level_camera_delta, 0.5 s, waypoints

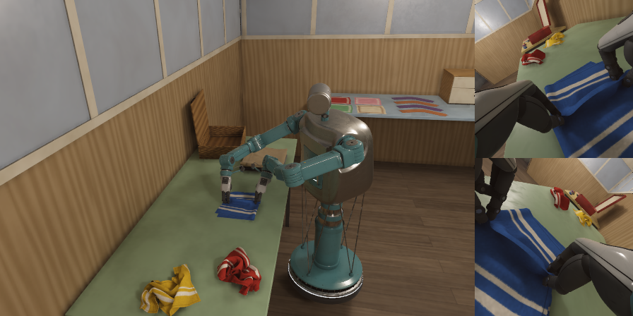R -87 1022 1610, 0 100 0, -19 0 -98, 0, tips 16 32 124, 21 47 125, 4 48 126. L 68 1010 1582, -24 97 5, 19 0 98, 0, tips 16 -37 125, 17 -51 126, 6 -45 63. Base. Camera 1040, -1 43 90, 100 3 0

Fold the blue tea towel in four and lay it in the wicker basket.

R500474500500500500499t505540481i496475486m501486492 L500482500500500499500t505461479i509539475m500500500 B500500500
